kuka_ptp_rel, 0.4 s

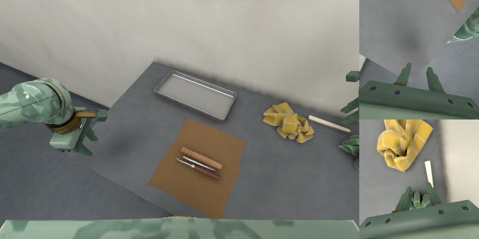R joints 32 69 -23 83 101 -105 -28, 444 -559 980, 12 -5 -99, 88 -45 13, 37. L joints 53 65 -63 130 106 -111 5, 340 274 965, 0 0 -100, -100 3 0, 40. Torso joints 393. Base. Head 0 55. Camera 120 0 1419, 57 0 -82, 0 -100 0

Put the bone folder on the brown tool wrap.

R: PTP_REL {A1 6.55, A2 -9.35, A3 -0.96, A4 -18.51, A5 -9.44, A6 4.49, A7 -13.97}
L: PTP_REL {A1 -0.02, A2 0.05, A3 0.01, A4 0.05, A5 -0.02, A6 0.03, A7 -0.01}
